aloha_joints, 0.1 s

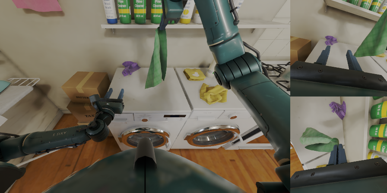R joints 89 8 -38 79 39 -109 -56, 601 -73 1284, 66 10 -75, 74 10 66, 2. L joints 40 50 -77 133 -39 -73 89, 473 143 1034, 100 -10 -1, -10 -100 1, 48. Torso joints 428. Base. Head 0 45. Camera 111 0 1358, 71 0 -71, 0 -100 0
[0.705, 0.875, -1.346, 2.320, -0.688, -1.277, 1.557, 0.44, 1.548, 0.137, -0.657, 1.379, 0.689, -1.908, -0.975, 0.02, 0.428, 0.000, 0.000, 0.000, 0.000, 0.784]

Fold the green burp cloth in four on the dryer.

[0.705, 0.875, -1.346, 2.320, -0.688, -1.277, 1.557, 0.44, 1.548, 0.137, -0.658, 1.380, 0.690, -1.908, -0.976, 0.00, 0.428, 0.000, 0.000, 0.000, 0.000, 0.784]
